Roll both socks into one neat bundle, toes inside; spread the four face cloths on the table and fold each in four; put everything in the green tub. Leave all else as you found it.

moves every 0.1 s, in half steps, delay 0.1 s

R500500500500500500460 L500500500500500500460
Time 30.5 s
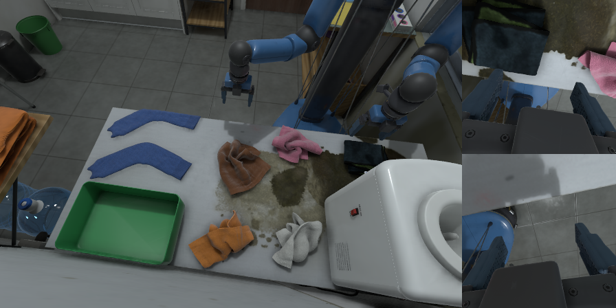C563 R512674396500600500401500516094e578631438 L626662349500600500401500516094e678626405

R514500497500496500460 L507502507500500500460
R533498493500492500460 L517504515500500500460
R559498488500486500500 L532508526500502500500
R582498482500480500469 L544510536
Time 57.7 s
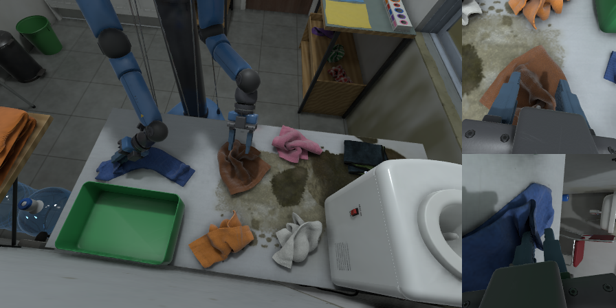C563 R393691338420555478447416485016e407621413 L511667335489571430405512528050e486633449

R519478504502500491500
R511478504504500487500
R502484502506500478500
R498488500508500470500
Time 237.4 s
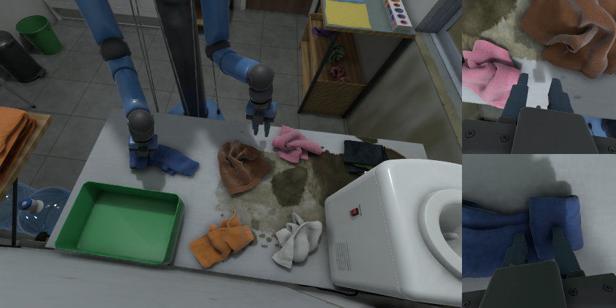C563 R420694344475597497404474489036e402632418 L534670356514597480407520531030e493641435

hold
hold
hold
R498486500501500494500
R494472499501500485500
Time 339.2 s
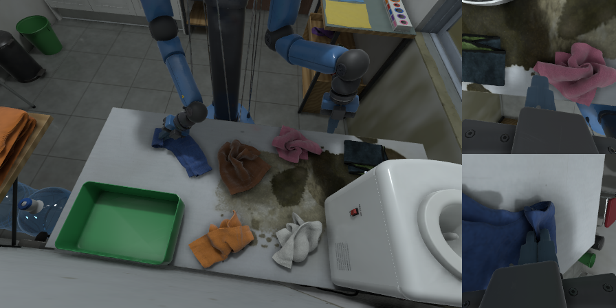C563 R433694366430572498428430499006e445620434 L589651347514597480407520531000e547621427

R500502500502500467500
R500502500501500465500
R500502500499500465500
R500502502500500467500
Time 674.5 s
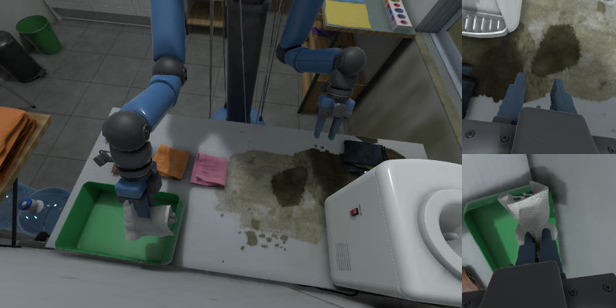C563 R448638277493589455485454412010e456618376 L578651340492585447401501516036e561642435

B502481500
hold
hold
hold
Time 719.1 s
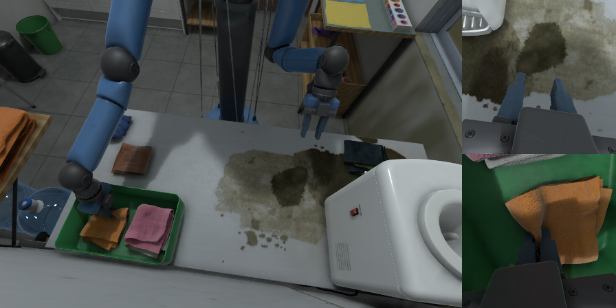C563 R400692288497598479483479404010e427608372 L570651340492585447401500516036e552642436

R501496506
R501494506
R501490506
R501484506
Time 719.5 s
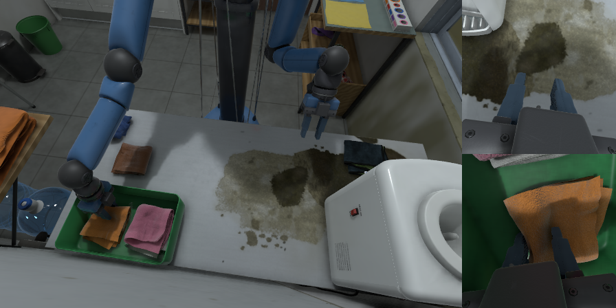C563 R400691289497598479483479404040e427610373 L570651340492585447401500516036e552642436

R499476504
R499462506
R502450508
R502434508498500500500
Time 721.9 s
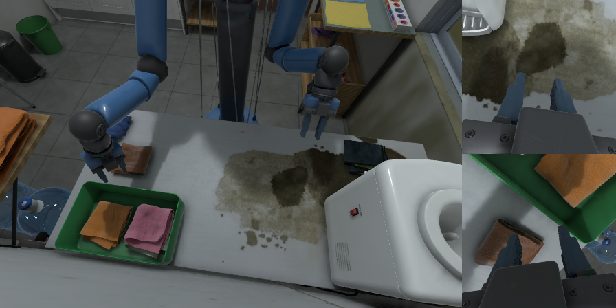C563 R409667315485598487425480437052e438631396 L570651340492585447401500516036e552642436

R516524542502536498500
R517524544502536498500
R516524542502536498500
R514526542502536498500
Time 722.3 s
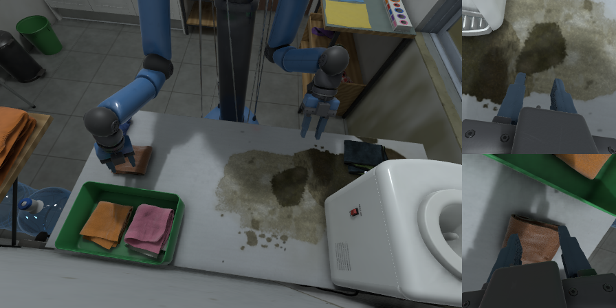C563 R413672324484598492410482460052e441635403 L570651340492585447401500516036e552642436

R514526540502536498500
R514524538501536496500
R513524534502536498500
R516536538502534502500
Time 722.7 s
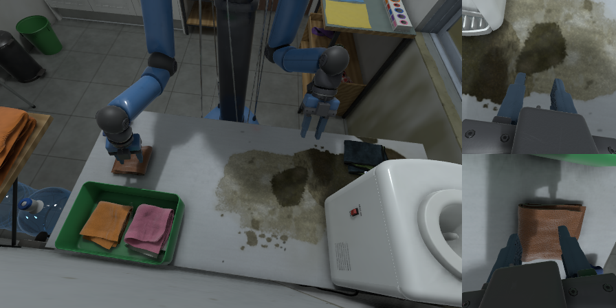C563 R416678334484599498402484490052e443639411 L570651340492585447401500516036e552642436

R518548541501532504500
R515544534501528506500
R508530521501520504500
R504514509500510502500
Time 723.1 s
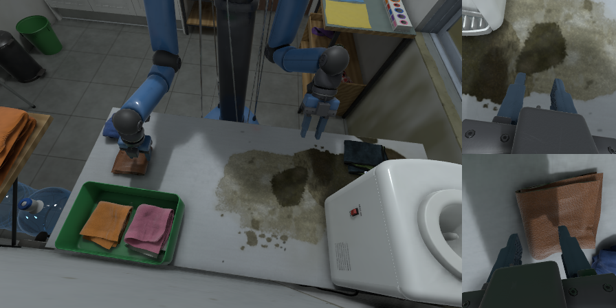C563 R419687340481598502402481509052e446640416 L570651340492585447401500516036e552642436

hold
hold
R500508500
R500518500
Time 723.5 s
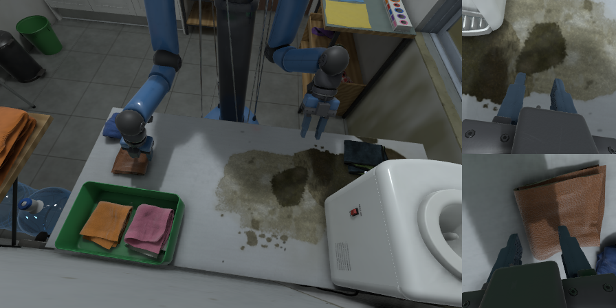C563 R419688341480598503403480511052e446641417 L570651340492585447401500516036e552642436

R500530500
R500538500
R498534500
R498524500
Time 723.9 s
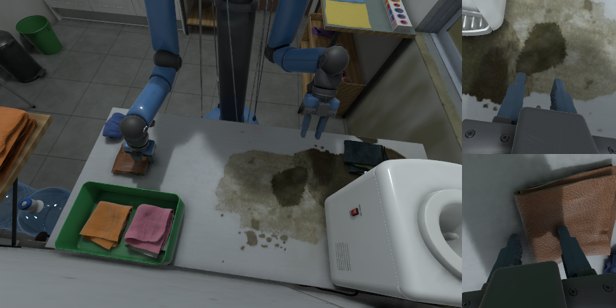C563 R419695341480598503403480511052e446641418 L570651340492585447401500516036e552642436

R500512500
hold
hold
hold
R490502500500500510478
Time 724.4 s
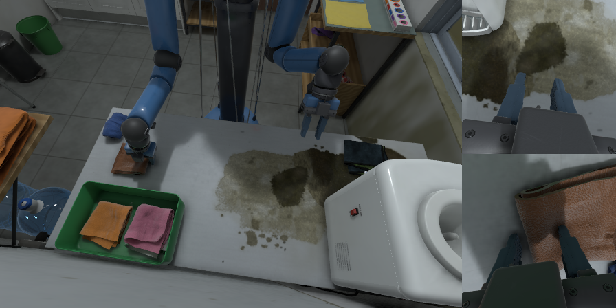C563 R419697341480598503403480511052e446641418 L570651340492585447401500516036e552642436

R482502502502500520500
R486502503501500516500
hold
hold
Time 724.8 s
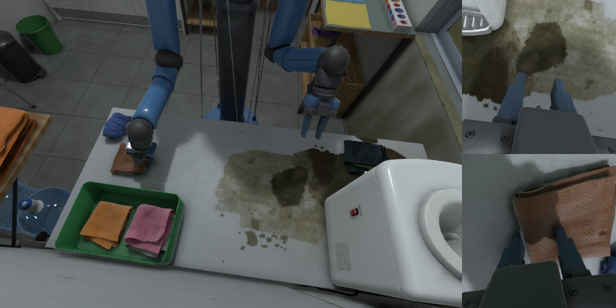C563 R417697341471596503405471511037e447641418 L570651341492585447401500516036e552642436

hold
hold
hold
R490502500503500516490
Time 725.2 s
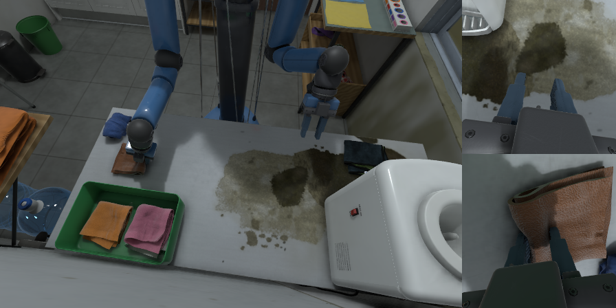C563 R417697341470595503405470511030e447641418 L570651340492585447401500516036e552642436

R482502502504500530490
R486504501502500522490
hold
hold
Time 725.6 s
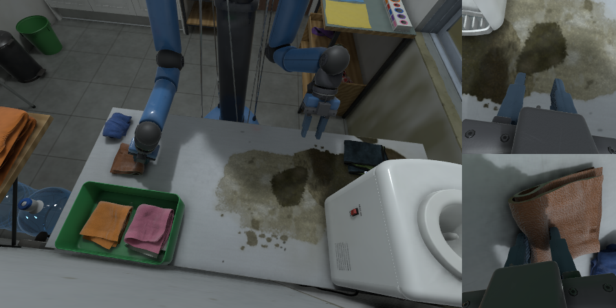C563 R415696341458590505410457511030e448641418 L570651341492585447401500516036e552642436

R494504499500500500490
R496504501500500500490
R496504501500500502490
R498504500
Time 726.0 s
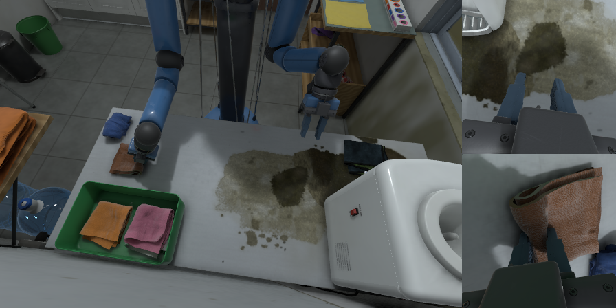C563 R414697341457590505410457511023e448641418 L570651341492585447401500516036e552642436

R500502500500500500491
R500502500500500500491
R498502500500500500491
hold
hold
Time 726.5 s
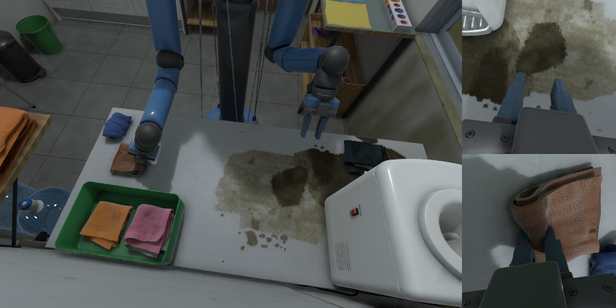C563 R414697341456590505411456511018e448641418 L570651340492585447401500516036e552642436

hold
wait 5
R498490500498500492500
R496476499497500482500
R492458500495500473500
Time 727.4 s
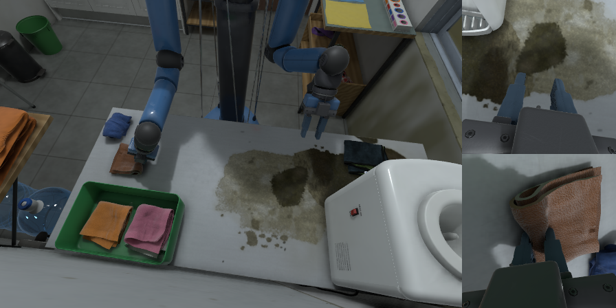C563 R414696341458591505410458511018e448641418 L570651340492585447401500516036e552642436

R487444498494500469500
R485438497491498467492
R485438495489494467492
R487450496491494475492
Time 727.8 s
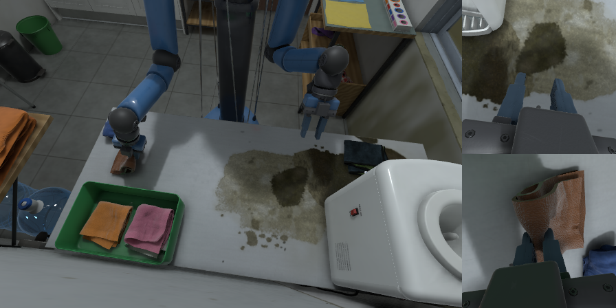C563 R412685341480598499403480512015e444641418 L570651340492585447401500516036e552642436

R489466498495496483500
R496482499496498491493
R498494498497500496493
R500500500500500500494
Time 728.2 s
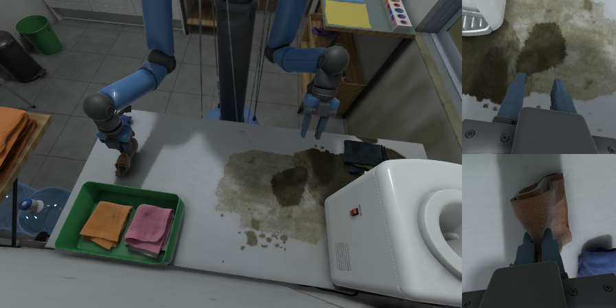C563 R409677340494600493401495509013e441640416 L570651340492585447401500516036e552642436

hold
hold
hold
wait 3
R498492498498492502500
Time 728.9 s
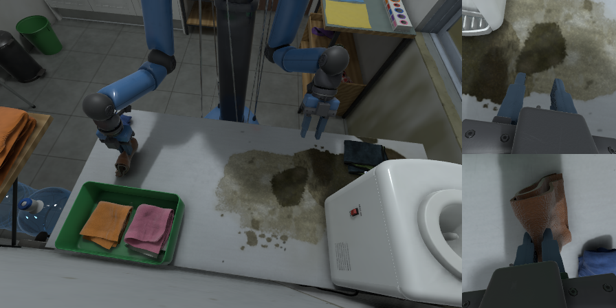C563 R409677340494600493401495509013e441640416 L570651340492585447401500516036e552642436

R495484495496484503500
R495474493495476505500
R492468489495470507500
R491464487494466509500
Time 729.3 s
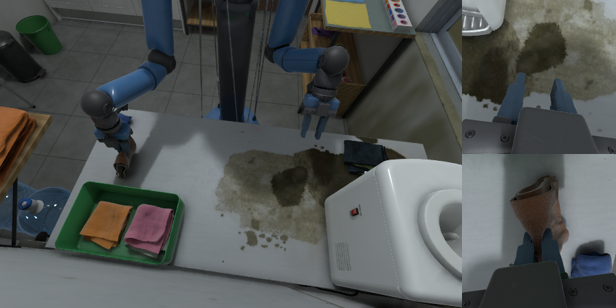C563 R408674339492599490400492498013e441640416 L570651340492585447401500516036e552642436

R491462487494464509500
R494464489494466511500
R496468491493468514500
R498470492493468516500
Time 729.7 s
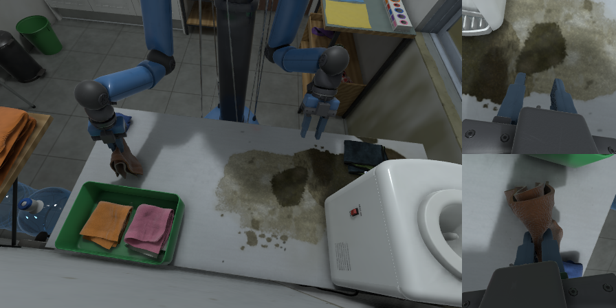C563 R407666337489598483405484473013e441640415 L570651340492585447401500516036e552642436

R498470492493466516500
R498468490495466515495
R498468490495468515495
R498468490493468516495
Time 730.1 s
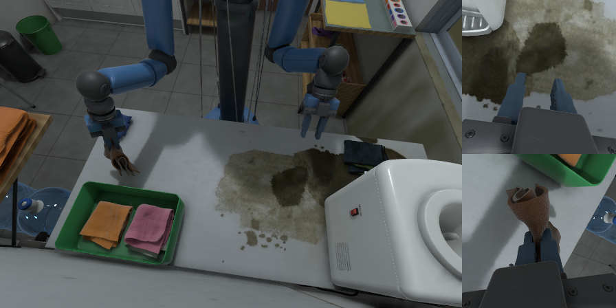C563 R406659335483595475417472451011e441640416 L570651340492585447401500516036e552642436

R498468490493468516500
R499468486493468516500
R499468484493466514500
R498468480492466512500
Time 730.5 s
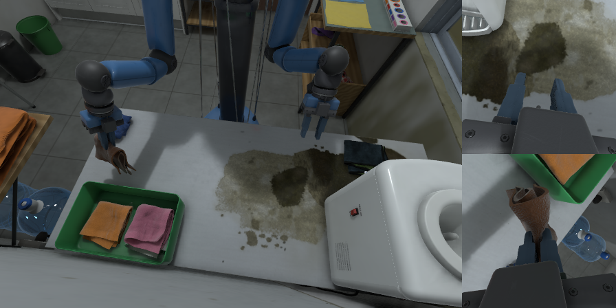C563 R406652332479591464438459433010e442640416 L570651340492585447401500516036e552642436

R497468476492466510500
R497470472493464507500
R496472470493464507500
R496470468492464510500
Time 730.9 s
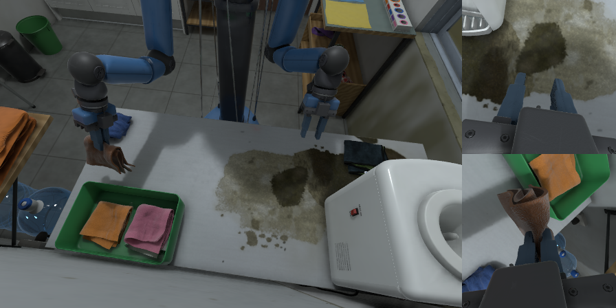C563 R405646327483588456457453423010e440639414 L570651340492585447401500516036e552642436

R496472468492466510500
R496476458495470507500
R493480446497476505500
R491486434500486502500
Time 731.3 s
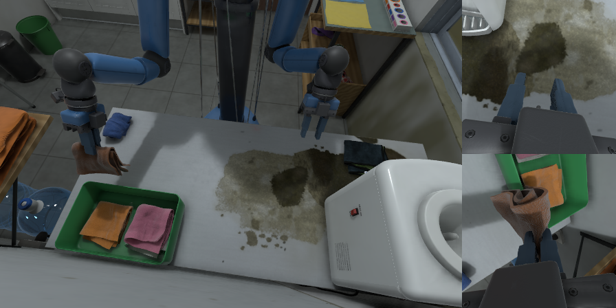C563 R404639318490585448483447417010e435636406 L570651340492585447401500516036e552642436

R492494426504496499500
R491496424506500499500
R489498425504500501500
R489498425504500501500
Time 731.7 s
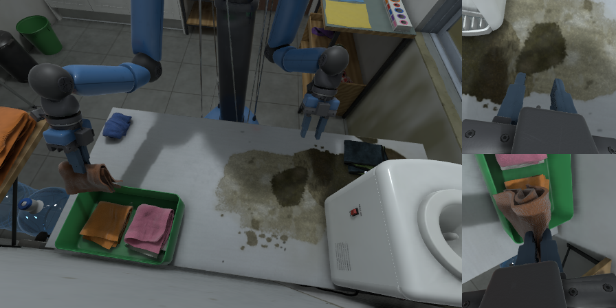C563 R402638304493586450486449415010e432630396 L570651340492585447401500516036e552642436

R492498428504500499500
R492498440504500499500
R494498458
R498498480
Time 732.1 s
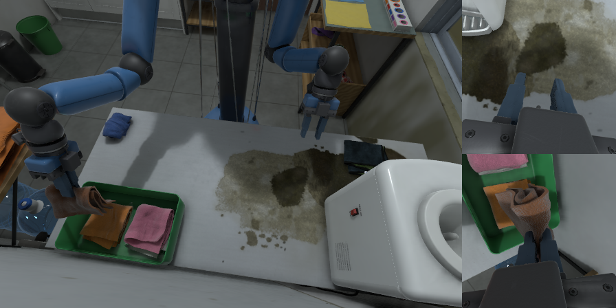C563 R400638288493588453486452413010e429621384 L570651340492585447401500516036e552642436

hold
R500498500
R500500500502500500500
R500500500
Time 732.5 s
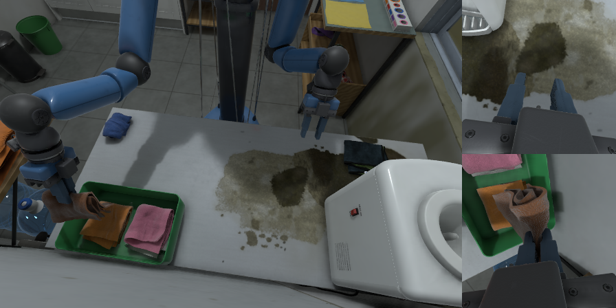C563 R400638285493588453486452413010e429619382 L570651340492585447401500516036e552642436

hold
hold
hold
hold
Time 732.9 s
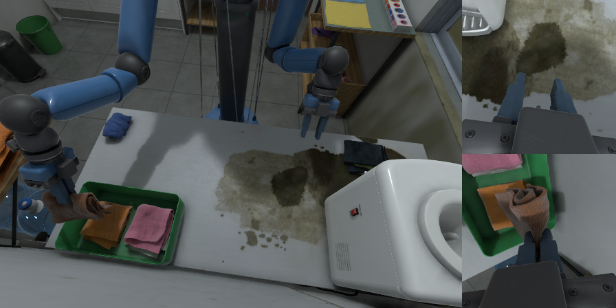C563 R400638285493588453486453413010e429619381 L570651340492585447401500516036e552642436

hold
hold
hold
hold
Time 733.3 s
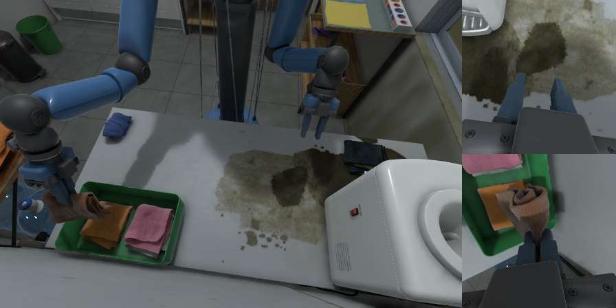C563 R400638285493588453486453413010e429619381 L570651340492585447401500516036e552642436

R500500500
R500512498
R497526495502500500500
R496542491
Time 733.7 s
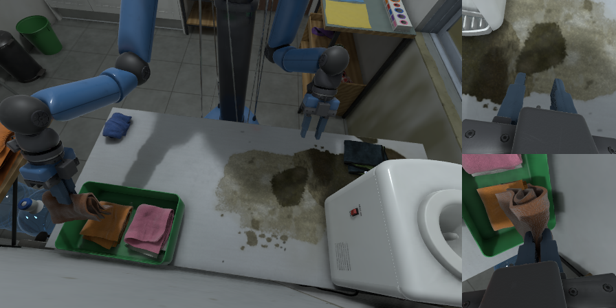C563 R400639285493588454486453413010e429619381 L570651340492585447401500516036e552642436

R495554487502498502500
R497560482
R495556476498500500500
R495546466496500501500
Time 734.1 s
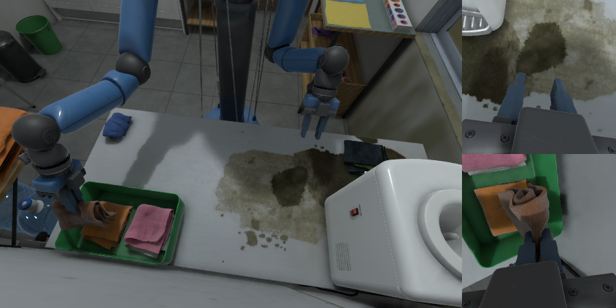C563 R399650282493589455486454412010e429619381 L570651340492585447401500516036e552642436

R493534454494500501500
R491524447494500501500
R491520443494500501500
R491520443494500501500
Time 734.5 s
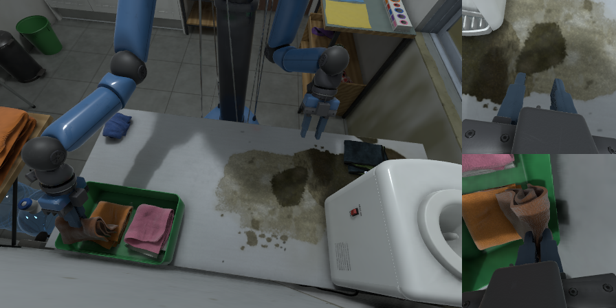C563 R397659273493587452486451414010e428614376 L570651340492585447401500516036e552642436

R491522447
R495522466
R500522488498500500500
R500516498
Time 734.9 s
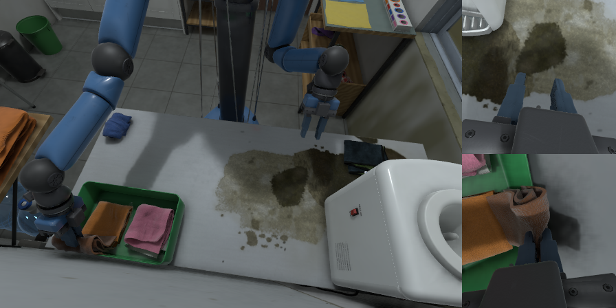C563 R395664262492586450486449415010e425600366 L570651340492585447401500516036e552642436

hold
hold
hold
R502498510
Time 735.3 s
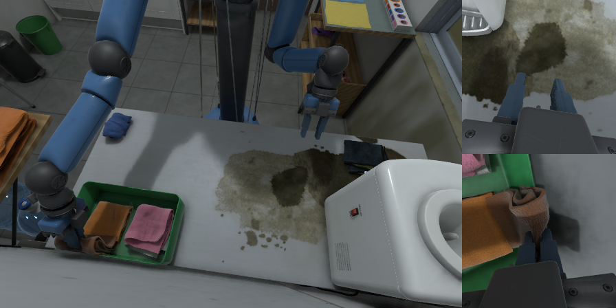C563 R395666262492586449486449415010e425599366 L570651340492585447401500516036e552642436

R502498522502500500500
R505498536504500499500
R507496544506498499500
R508500549506498501500
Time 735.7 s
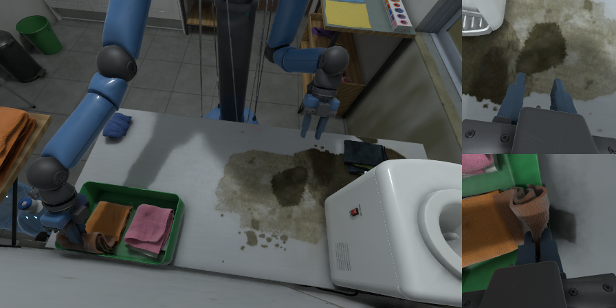C563 R396666267493587451486451414010e427609373 L570651340492585447401500516036e552642436

R508502549506500501500
R507508547508500498500
R507514546512500498500
R507524544514500497500
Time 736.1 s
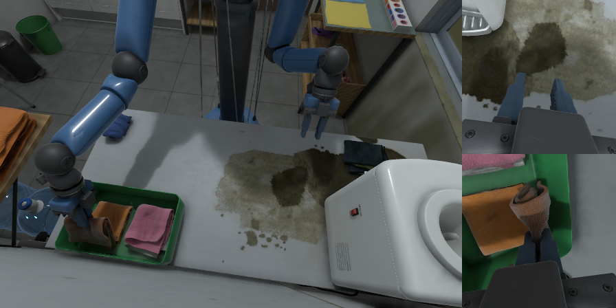C563 R398667277493589455486454412010e429617379 L570651340492585447401500516036e552642436

R505530538514500497500
R503528528514500497500
R503520518512500500500
R502510508
